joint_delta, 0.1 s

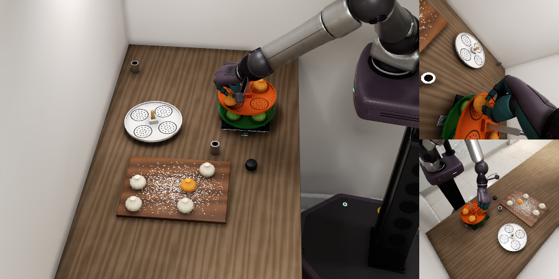R joints -66 48 -47 110 -22 19 59, 510 116 136, -7 -36 -93, 98 -19 0, 3, tips 15 33 124, 16 59 126, 6 44 69, -10 41 61, -21 40 55. Torso joints 816. Base. Camera 235 1464 1309, 17 -69 -71, -97 -24 0

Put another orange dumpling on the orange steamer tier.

R500509492519507494513497t500504499i500497499m500500500r500500500l500500500 B500500500
